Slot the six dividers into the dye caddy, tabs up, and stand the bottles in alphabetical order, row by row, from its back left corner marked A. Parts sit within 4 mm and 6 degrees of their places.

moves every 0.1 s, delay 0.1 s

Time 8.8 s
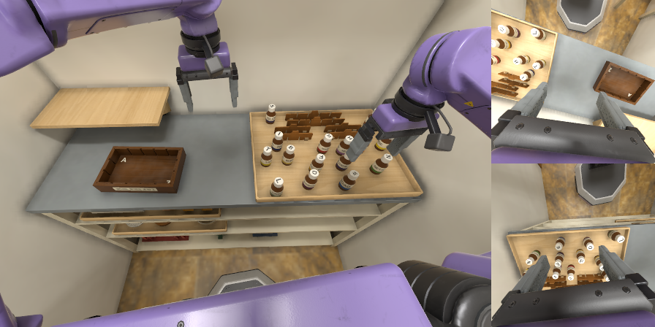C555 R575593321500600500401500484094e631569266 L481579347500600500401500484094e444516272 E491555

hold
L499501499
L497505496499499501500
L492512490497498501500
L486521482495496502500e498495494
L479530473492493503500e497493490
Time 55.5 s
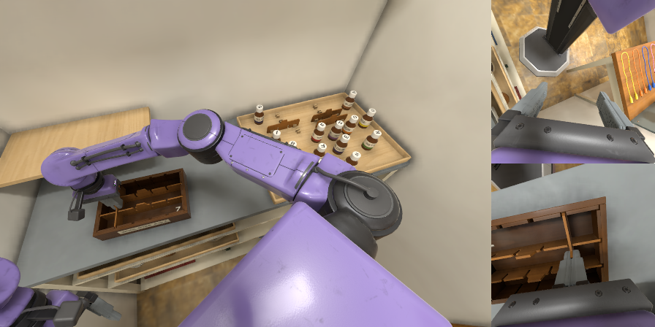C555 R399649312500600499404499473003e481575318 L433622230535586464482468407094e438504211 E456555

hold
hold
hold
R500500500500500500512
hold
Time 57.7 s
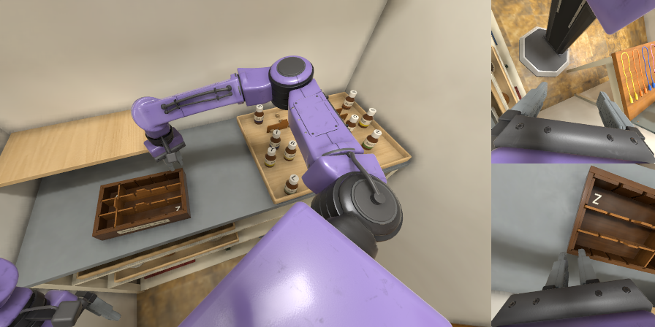C555 R443635342499600500425499434022e528565349 L433621230535586464482468407094e438504210 E456555

R560501539500478499500e558508501 Le500500500
R560500539500478499500e557507497
R560501538500477499500e553509494
R560500538500477499500
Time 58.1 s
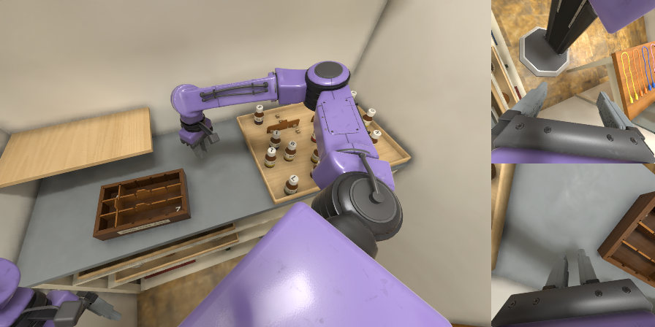C555 R463636355499600500445499416022e549569351 L433622230535586464482468407094e438504211 E456555

R560500539500477499500
R560501539500478499500
R559501539500478499500
R559501538500478499500
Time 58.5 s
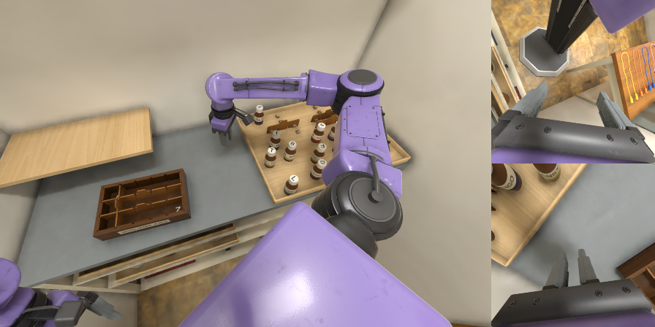C555 R483636368499600500470499405022e566571347 L433622230535586464482468407094e438504211 E456555

R559501538500478500500
R559501538500478500500
R559501538501478500500
R558502538501478500500
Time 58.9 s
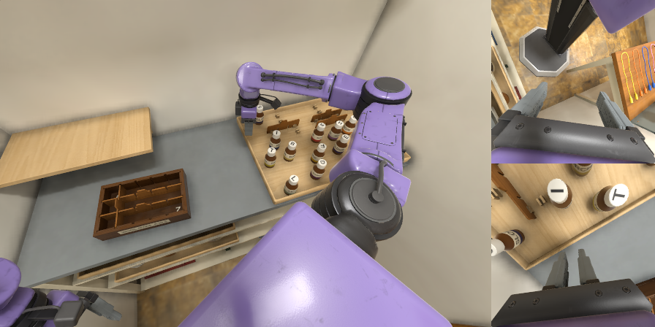C555 R506636383499600499499499400022e578572341 L433622230535586464482468407094e438504211 E456555

R558503538501479499500
R557504538500482499500
R556505537500486499500
R549508532500491500500
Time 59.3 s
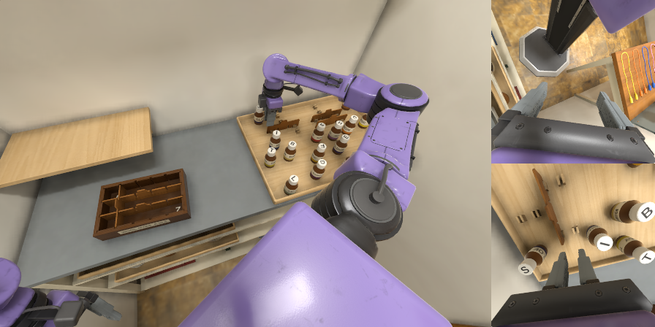C555 R526637397500600499524499403022e584573337 L433622230535586464482468407094e438504211 E456555

R539511525501495500500
R525512516
R513511508
R504508503
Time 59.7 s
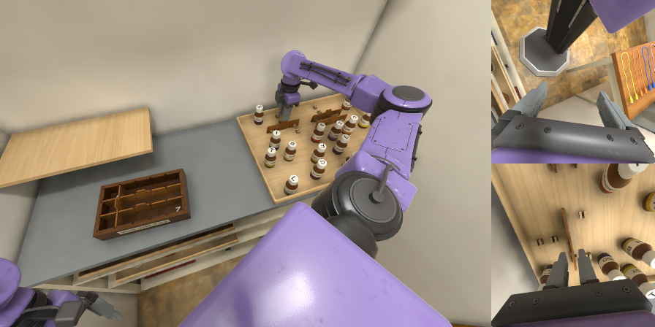C555 R541641406500600499532499405022e586574336 L433622230535586464482468407094e437504211 E456555

hold
hold
hold
hold
hold
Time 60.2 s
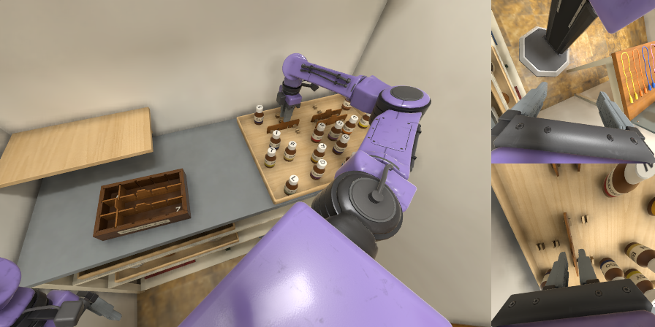C555 R542643407500600500532500405022e585574337 L433622230535586464482468407094e438504211 E456555

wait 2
R500507501
R500514502500499500500
R500520501
R500521501
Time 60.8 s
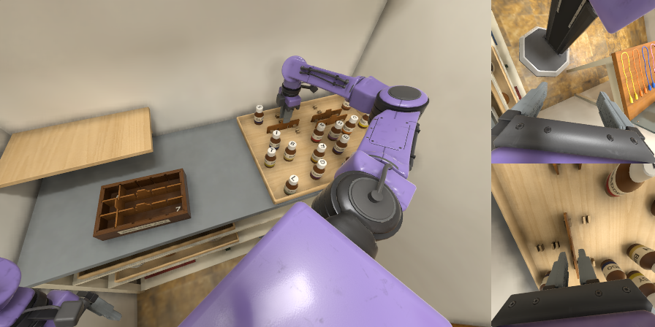C555 R542645407500600500533500406022e585574337 L433622230535586464482468407094e438504211 E456555

R500517500
R500512500e498504501
Re499504500
hold
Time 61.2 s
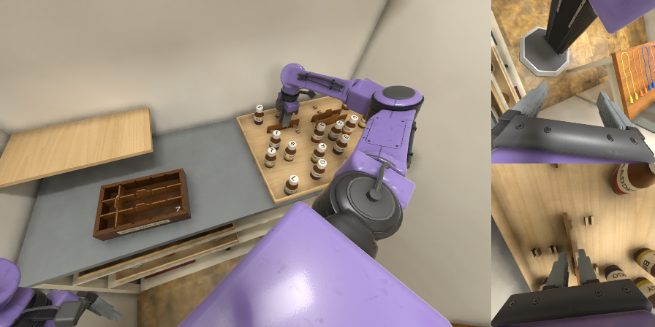C555 R542651407500600500533500406022e584574338 L433622230535586464482468407094e438504211 E456555

hold
R500500500500500500478
hold
hold
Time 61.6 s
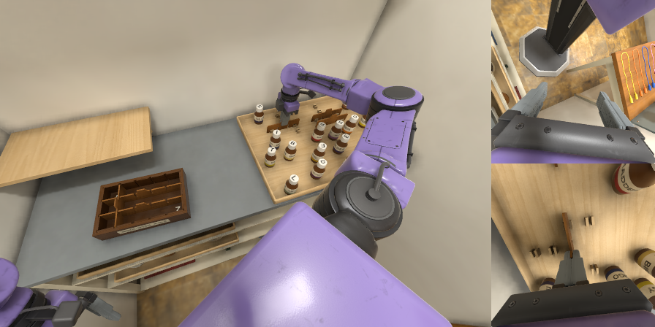C555 R542651407500600500533500406003e584575338 L433621230535586464482468407094e438504210 E456555

hold
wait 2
R500485499
R499469499
R496451497500502501500
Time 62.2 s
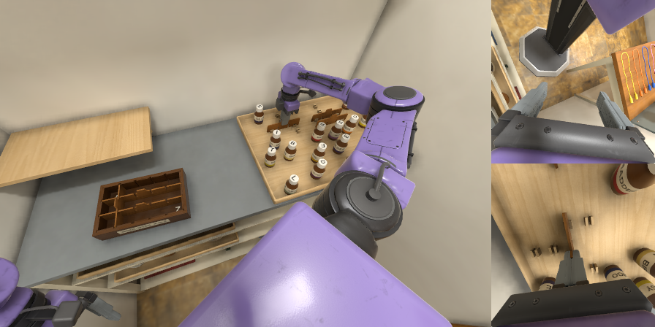C555 R542648407500600500533500406003e584575338 L433621230535586464482468407094e438504210 E456555

R492441494500504500500
R483438488499507500500
R474440482499510500500
R465447476499514500500
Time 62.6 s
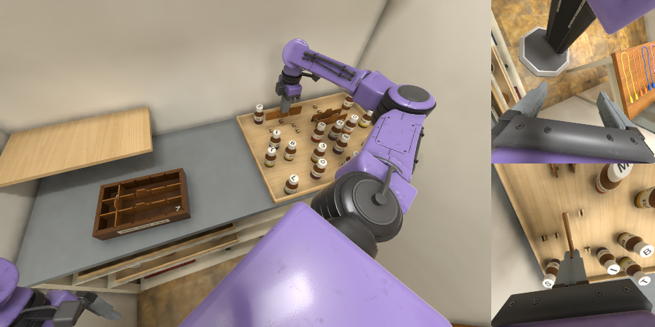C555 R539632406499600500529501404003e586573336 L433621230535586464482468407094e438504210 E456555

R458454471499517499500
R452462466499518499500
R448469463499519499500
R445477462499519500500
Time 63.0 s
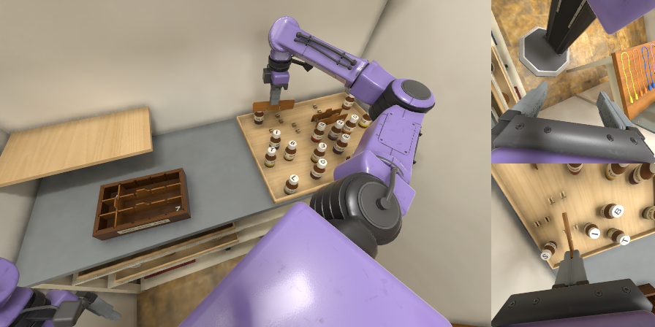C555 R524613395500600500509500400003e585570337 L433621230535586464482468407094e438504210 E456555

R443483461499520500500e479494514
R442488460499520500500
R442491458500520500500
R442494459500520501500
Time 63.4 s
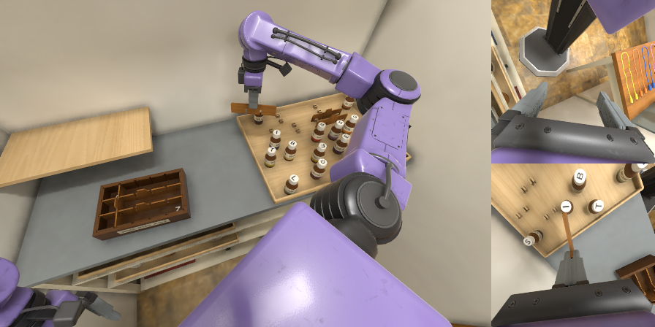C555 R507608383500600500488500401003e578568341 L433621230535586464482468407094e438504210 E456555

R442496458500519501500
R442498459499519500500
R442499459500519500500e458488513
R442500459500520500500
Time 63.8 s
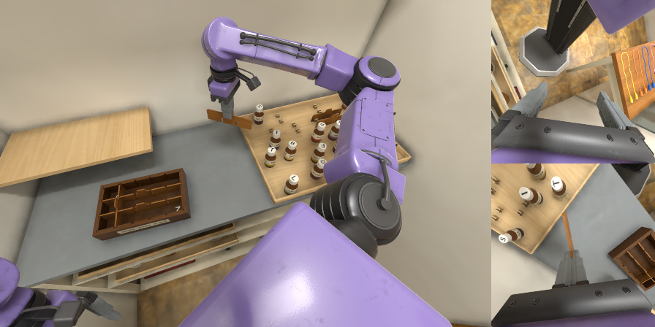C555 R485606368500600500463500407003e567564346 L433622230535586464482468407094e438504210 E456555

R442500459500520501500
R442500459500519501500
R442500459500519501500e447486502
R442500459500519501500e445488499
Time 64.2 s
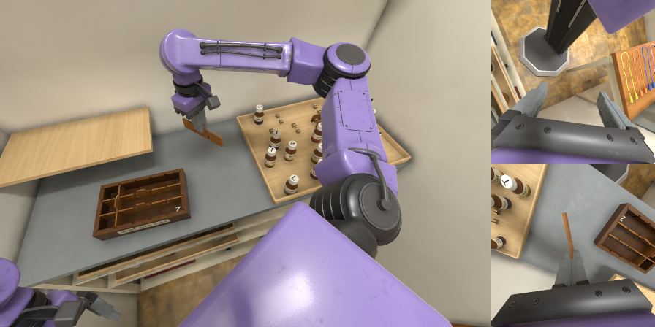C555 R465607354501600500442501418003e551559349 L433622230535586464482468407094e438504210 E456555

R442500459499520501500e444489495
R441500460500520501500e442487490
R441500460500520501500e442487485
R441499460500519501500e441488480
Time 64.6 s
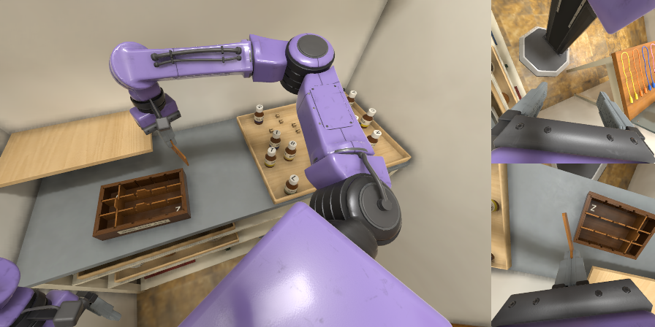C555 R445607340501600500425500434003e531554348 L433622230535586464482468407094e438504210 E456555

R442500459500519501500e442490476
R442502459500519501500e443494472
R444509461500519501500e445499469
R451524466500518501500e452508472
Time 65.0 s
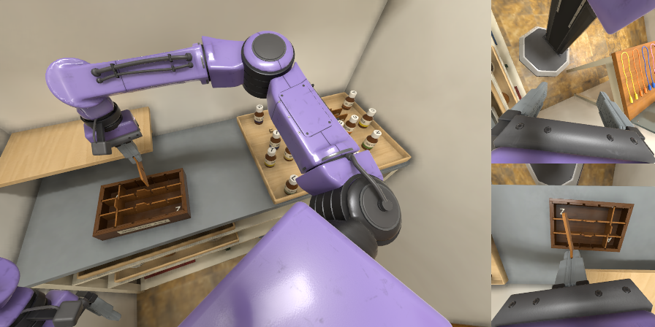C555 R425607326501600500412501453003e510550340 L433622230535586464482468407094e438504210 E456555

R460541473501516501500e460518477
R473554481501512501500e473525486
R483560489500509501500e481529492
R492554495e489526497
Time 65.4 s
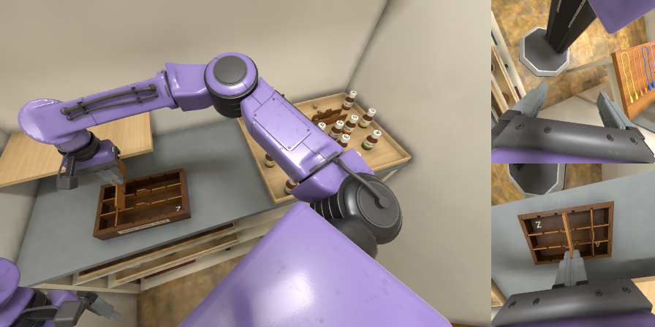C555 R413621316501600500405501469003e495555331 L433622230535586464482468407094e438504211 E456555

R497544498500503501500e495521500
R499530500
R500518500
hold
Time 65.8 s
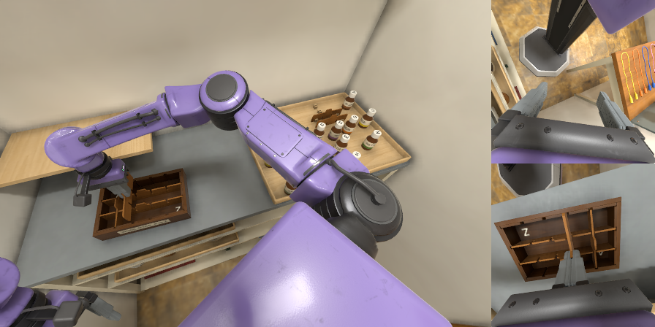C555 R411634315500600500404500473003e492563330 L433622230535586464482468407094e438504210 E456555

R500503500
hold
hold
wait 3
R500500500504500502500
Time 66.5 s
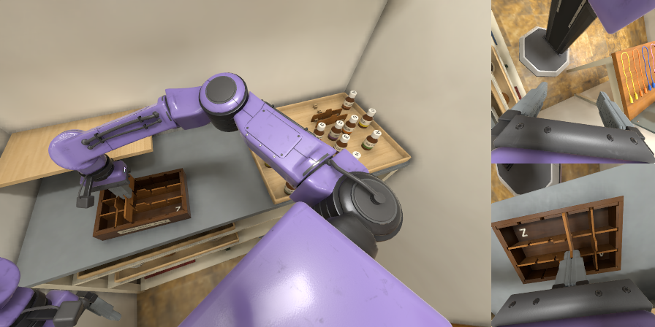C555 R411637316500600500404500473003e492564330 L433622230535586464482468407094e438504211 E456555

R500502499508500503500
R500507499508500503500
R501512499
R501511499
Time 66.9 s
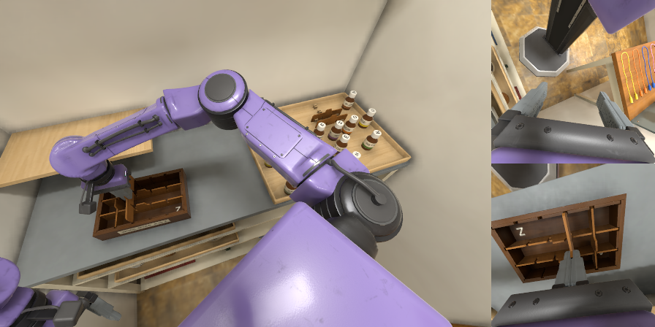C555 R411638315497600507404499473003e492562330 L433622230535586464482468407094e438504211 E456555

R501507498
R500503499498500499500
R500503500496500499500
R500504501494500498500
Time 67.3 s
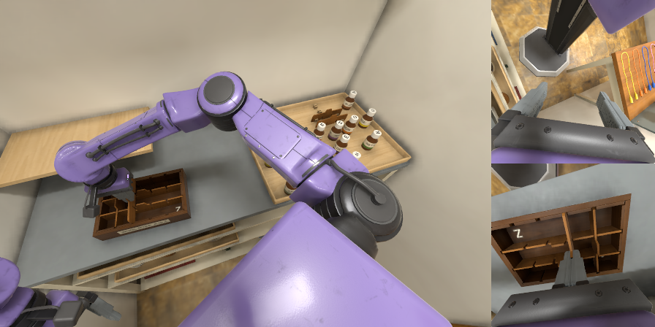C555 R411641315498600507404500473003e491563330 L433622230535586464482468407094e438504210 E456555

R500505501493500499500
R500507501495500499500e499513502
R500510501
R500514500
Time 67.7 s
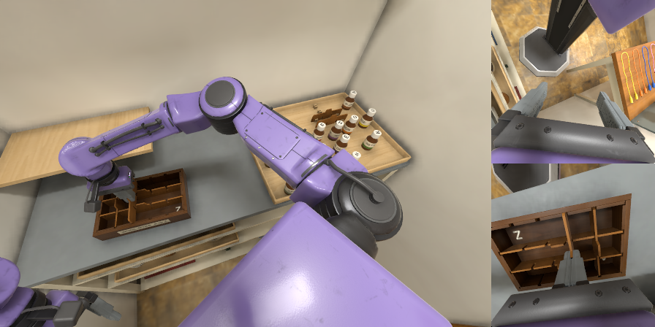C555 R411642315499600500404499473003e491566330 L433622230535586464482468407094e438504210 E456555

R500518500
R500517500
R500514500
hold
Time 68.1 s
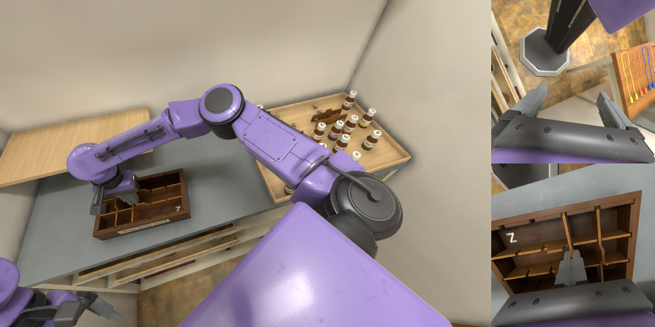C555 R411648315499600500404499473003e491569330 L433622230535586464482468407094e438504210 E456555

R500503500
hold
hold
R500501500500500500512
hold
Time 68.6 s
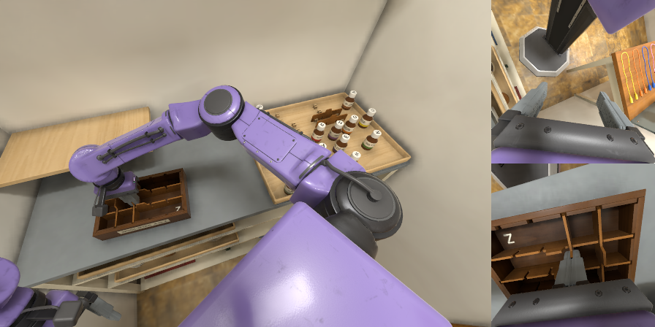C555 R411649316499600500404499473003e490570330 L433622230535586464482468407094e438504211 E456555

hold
hold
R500492500
R500479501
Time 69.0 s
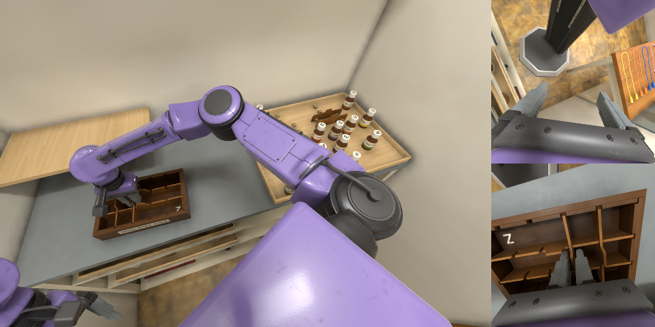C555 R411650315499600500404499473015e490570330 L433622230535586464482468407094e438504210 E456555

R508466505500499500500e512481509
R524461513500498500500e526477520
R541464522500496500500e540476529
R554473529500493499500e553479533
